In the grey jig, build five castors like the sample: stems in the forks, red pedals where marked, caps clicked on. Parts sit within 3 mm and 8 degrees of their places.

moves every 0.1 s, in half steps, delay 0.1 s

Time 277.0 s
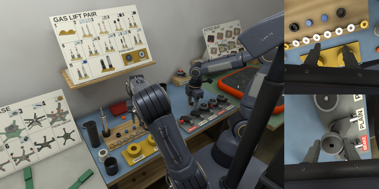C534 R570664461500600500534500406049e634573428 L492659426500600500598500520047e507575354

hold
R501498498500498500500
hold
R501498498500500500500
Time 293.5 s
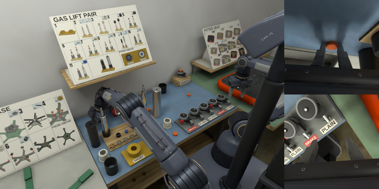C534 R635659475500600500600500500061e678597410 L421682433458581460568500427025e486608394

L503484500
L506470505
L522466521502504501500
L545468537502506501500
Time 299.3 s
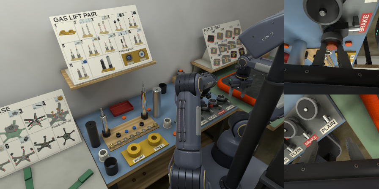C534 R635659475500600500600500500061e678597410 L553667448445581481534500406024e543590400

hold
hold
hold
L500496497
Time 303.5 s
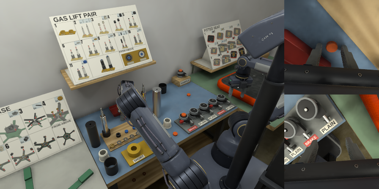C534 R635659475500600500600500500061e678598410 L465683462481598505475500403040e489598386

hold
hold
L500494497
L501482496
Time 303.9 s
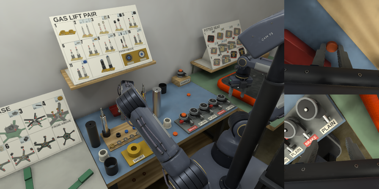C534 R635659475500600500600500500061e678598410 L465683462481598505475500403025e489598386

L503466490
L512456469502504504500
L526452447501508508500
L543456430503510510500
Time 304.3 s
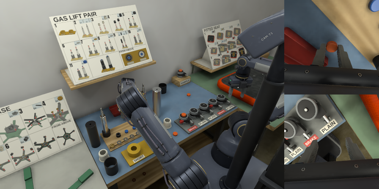C534 R635659475500600500600500500061e678597410 L468675456478597507472500404025e491592379

L558462423501508508500
L572474431501506506500
L586480446499504502500
L599486465498504499500
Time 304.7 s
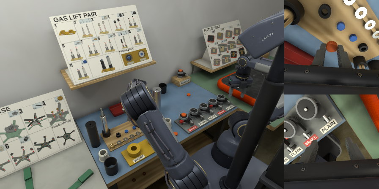C534 R635659475500600500600500500061e678597410 L480669443474596509468500405025e497583367

L605488484
L607488506500500497500
L605490519500498497500
L606490527500498497500
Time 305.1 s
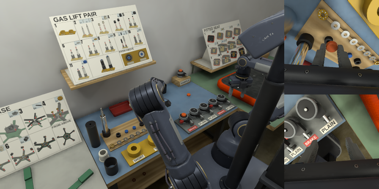C534 R635659475500600500600500500061e678597410 L502667441475596509467500406025e503579364

L601490531500498497500
L600490533500496497500
L602492537
L600494535500498497500
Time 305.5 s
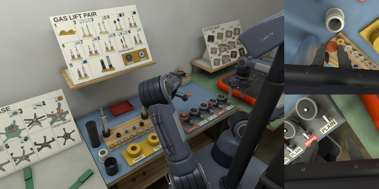C534 R635659475500600500600500500061e678597410 L524665448476597508469500405025e510579374

L600494535500498497500
L599494537500498497500
L599496537500498497500
L602496537501496496500
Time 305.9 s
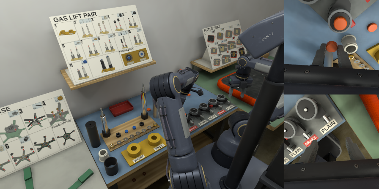C534 R635659475500600500600500500061e678597410 L546664456477597507470500404025e519582386

L604498538
L599498537500496497500
L599500537500496497500
L599500534
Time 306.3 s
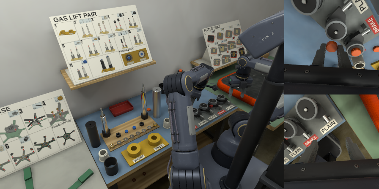C534 R635659475500600500600500500061e678597410 L570663465479598505474500404025e537590400

L589502530501498498500
L571502524500498497500
L550502516500498497500
L526500509
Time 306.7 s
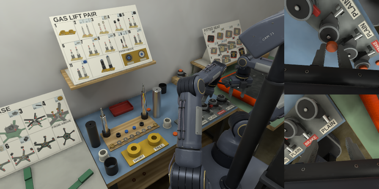C534 R635659475500600500600500500061e678597410 L586664470481598504475499403025e549597406

hold
hold
hold
L500498497
hold
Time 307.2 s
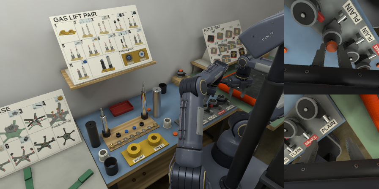C534 R635659475500600500600500500061e678597410 L587664471481598505475500403025e550598407

L500504497
L501510498
L501514498
L500514497
L498512499
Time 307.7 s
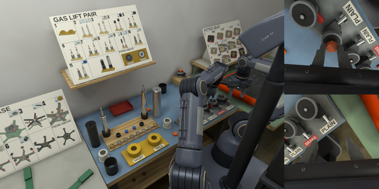C534 R635659475500600500600500500061e678597410 L588666470481598505475500403025e550598407

L498510499
L500506497
L500502497
hold
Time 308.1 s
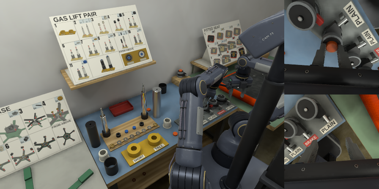C534 R635659475500600500600500500061e678597410 L587668471481598505475500403025e550599408

hold
L498504499
L498508499
L498512499
L498514499
L498514499500500500500
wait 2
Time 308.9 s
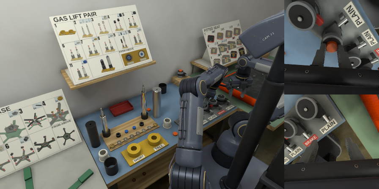C534 R635659475500600500600500500061e678597410 L587668471481598505475500403025e550599408

L498506499
L500500497
L500496497
L500492497
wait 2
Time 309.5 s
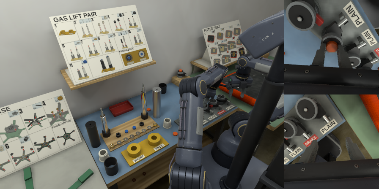C534 R635659475500600500600500500061e678597410 L587668470481598505475500403025e550599407

hold
L498502499
L498504499500500500513
hold
hold
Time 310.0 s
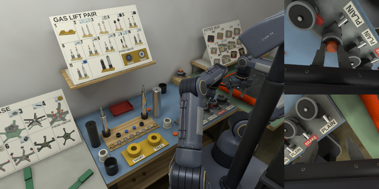C534 R635659475500600500600500500061e678597410 L587668471481598505475500403025e550599408

hold
L500496497
L500482497
R496498495 L496466495501498498500
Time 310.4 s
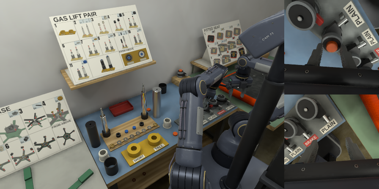C534 R635659475500600500600500500061e678597410 L587668470481598505475500403038e550598407

R482500487500496500500 L479468488501488498500
R464504479500492500500 L459478478500474497500
R437506467500490500500e495494514 L431486465500458497500
R418508456500488500500e489490522 L411490453501446496500
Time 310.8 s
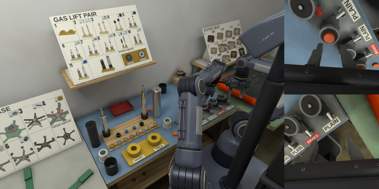C534 R630660472500600500600500504061e677596412 L581662468482598502488500401038e543593403

R410510450500486500500e483482527 L401494449500440493500
R405510447500484500494e472476532 L398494446500436493500
R405510447499484502500e464470536 L400494447502438494500
R409510449499484502482e457466536 L401494449502438494500
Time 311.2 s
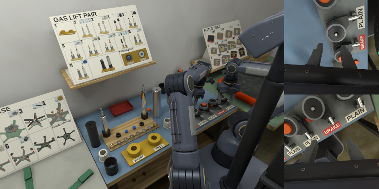C534 R611662462501600500599499514061e672591418 L561661457487599496532501405038e529584392

R407510448500484503500e446462537 L400494447502438494500
R405510447500484503488e435460535 L400496447501438496500
R409508449499484502500e426456528 L403496450502440497500
R407510448499484502500e415456522 L400496450505438496500
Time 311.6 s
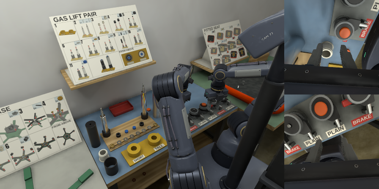C534 R591665452501600500597499526042e658582426 L539660447493600493570500429038e518578379

R405510447502484501500 L399496449505438496500
R407510448502484501500 L400496450504440498500
R406512449500484503500 L397494451506438499500
R406514449499484502500 L399494452506438499500
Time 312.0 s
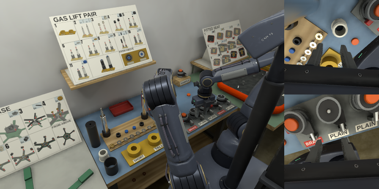C534 R571667441501600501593499537042e637574428 L518660437498600495595500468038e512575365

R407518450499484502500 L404496453506440499500
R407524450500482503500 L406496457504444501500
R412532454500482503500 L424496465503454502500
R422534461499484502500 L449496478503468502500
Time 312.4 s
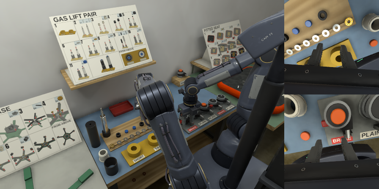C534 R552672431501600501588499548042e614570425 L497659428500600499600500510038e509574356

R438528470499488502500 L474498488502484501500
R456520478499492502500
R478510489
hold
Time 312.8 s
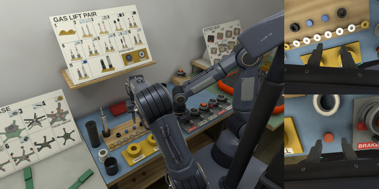C534 R540678426501600500584499555042e601571423 L492659426500600500598500520038e509574354

R500498500500500503500
R502498501
hold
hold
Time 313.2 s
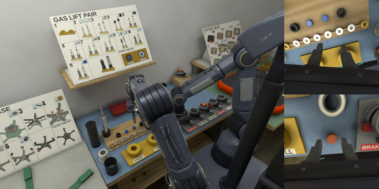C534 R540678426500600500584500555042e601571423 L492659426500600500598500520038e509574354

hold
L503498500
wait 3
R501510498
R503520500
R503524500
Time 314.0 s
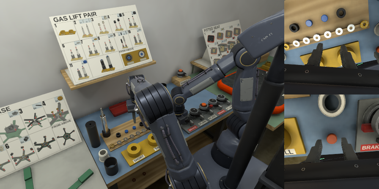C534 R540679426500600500584500555042e600571423 L492659426500600500598500520038e509574354

R501520498
R501514498
R501506498
hold
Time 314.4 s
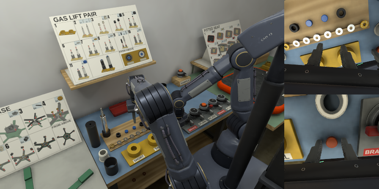C534 R540683426500600500584500555042e597572423 L492659426500600500598500520038e509574354

hold
R500500500500500500474
hold
hold
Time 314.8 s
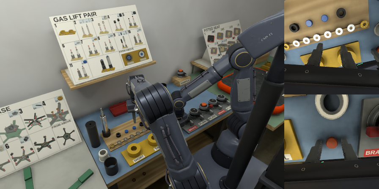C534 R540684426500600500584500555042e597572423 L492659426500600500598500520038e509574354

R503498500
hold
hold
R501496498
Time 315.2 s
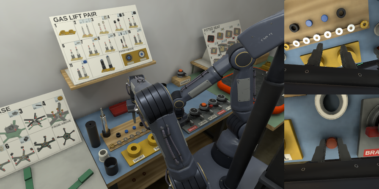C534 R540684426500600500584500555025e597572423 L492659426500600500598500520038e509574354

R503478500
R508458503
R528444515
R552442530
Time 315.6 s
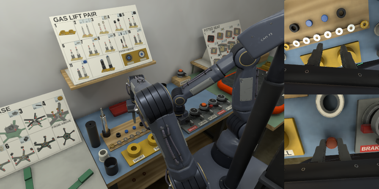C534 R542676427500600500584500555025e605570424 L492659426500600500598500520038e509574354

R570446546
R578450556
R577460568
R571472579
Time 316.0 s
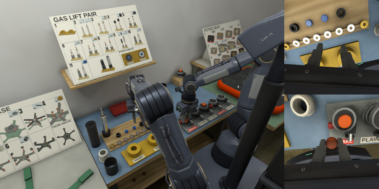C534 R556666437499600500584501555025e622571427 L492659426500600500598500520038e509574354

R564484588
R554494589
R542502572
R529504548
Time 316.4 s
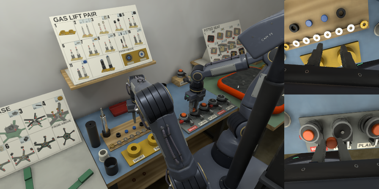C534 R569664456500600500584500555025e635573428 L492659426500600500598500520038e509574354

R516502526
R504500508
hold
hold
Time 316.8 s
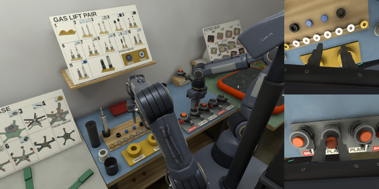C534 R571664459500600500584500555025e635573428 L492659426500600500598500520038e509574354

hold
R500506497
R498512499
R498516499
R501514498
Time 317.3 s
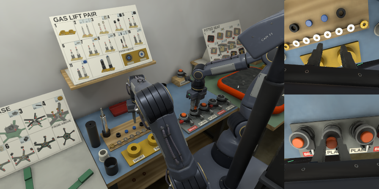C534 R571666459500600500584500555025e634573428 L492659426500600500598500520038e509574354

R501512498
R501510498
R501508498
hold
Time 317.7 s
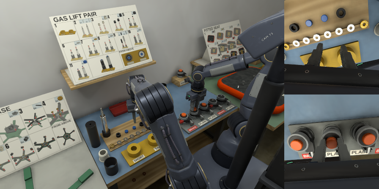C534 R571668459500600501584500555025e633573428 L493659426500600500598500520038e509574355

hold
hold
R501504498
R501510498
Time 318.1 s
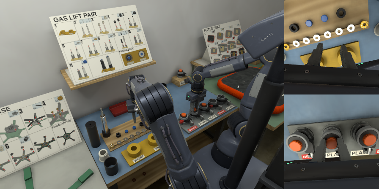C534 R571669459500600500584500555025e632573428 L492659426500600500598500520038e509574354

R501512498
R501514498
hold
hold
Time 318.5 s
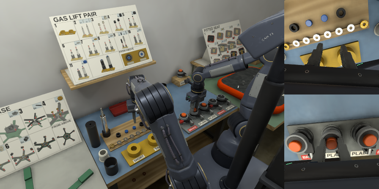C534 R571669459500600500584500555025e632573428 L492659426500600500598500520038e509574355

hold
R500506497
R500500497
R500496497
R500492497
hold
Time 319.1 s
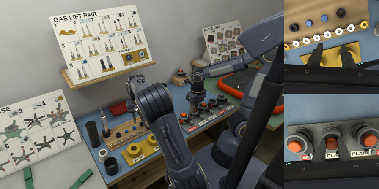C534 R571669459500600500584499555025e632573428 L492659427500600500598500520038e509574354

hold
hold
R500500500
R501504498499500502513
R501504498
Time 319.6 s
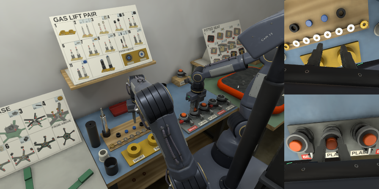C534 R571669459500600500584500555025e632573428 L492659426500600500598500520038e509574354

hold
hold
hold
hold
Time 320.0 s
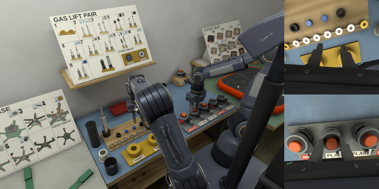C534 R571670459500600500584500555038e632573428 L492659426500600500598500520038e509574354

R501496498
R501480498
R498464499
R487464508497502498500
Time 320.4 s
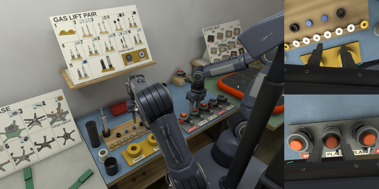C534 R571666459500600500584500555038e634573428 L492659426500600500598500520038e509574354

R471474516494506495500
R447488533487512491500e399486511 L500500500
R427500546483514490504
R413506553479516488500
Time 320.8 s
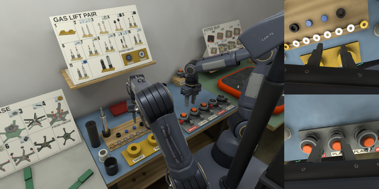C534 R560663466505599491587500549038e616571431 L492659427500600500598500520038e509574355

R413508553477518488500
R409510550477518491500
R409512548479518492500
R405512543479518492500
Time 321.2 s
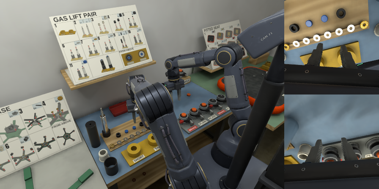C534 R543664476510596475592500538042e593577439 L492659427500600500598500520038e509574354

R403514536479516492500
R398518525479516495500
R396522514481516496500
R403532494487514498500
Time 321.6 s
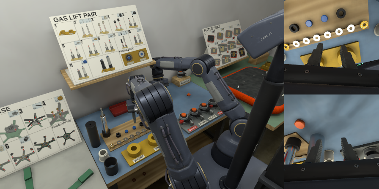C534 R520669484512590457597500526042e567600454 L492659427500600500598500520038e509574354

R413540477491514499500
R438534470496512499500
R460526474
R483512486502504501500
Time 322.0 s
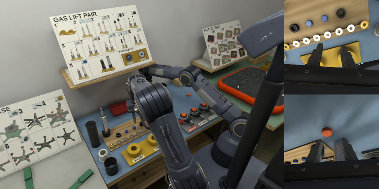C534 R505676479510587452598499519042e558611456 L492659427500600500598500520038e509574354

hold
hold
hold
hold
R501510498
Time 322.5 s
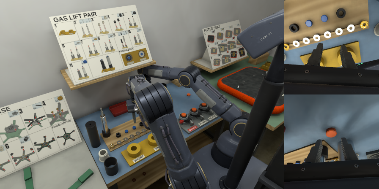C534 R505677478509588453598500518042e558611456 L492659427500600500598500520038e509574354

R502520497
R502524497
R503520500
R503512500
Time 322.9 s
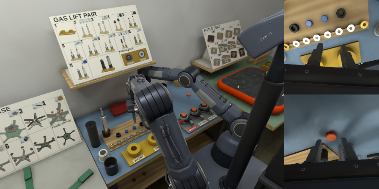C534 R505681478509588453598500518042e558612456 L492659427500600500598500520038e509574354

R501506498
hold
hold
R502498501502500501474
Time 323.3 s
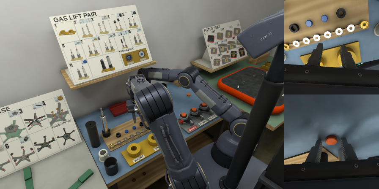C534 R505682478509588453598500518042e557612456 L492659427500600500598500520038e509574354

hold
hold
hold
hold
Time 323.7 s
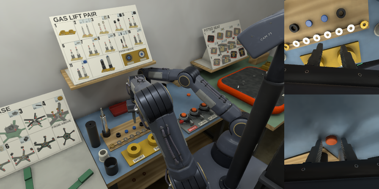C534 R505682478508588453598500517026e558612456 L492659427500600500598500520038e509574354

hold
R501496498
R503480500
R506464505497500500500
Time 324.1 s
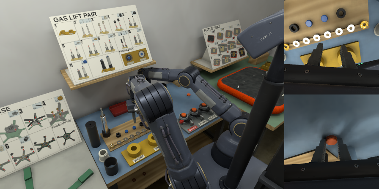C534 R505681478508588453598500518025e558612456 L492659427500600500598500520038e509574354

R521458515494500498500
R544464524491500499500
R572470520493500500500
R595474512496500499500e552440496
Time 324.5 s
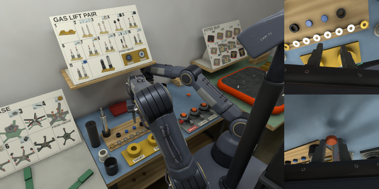C534 R511674482509586449598500517025e560611458 L492659427500600500598500520038e509574354

R605480502
R607484498501498498500
R607484498
R609484500503500500500
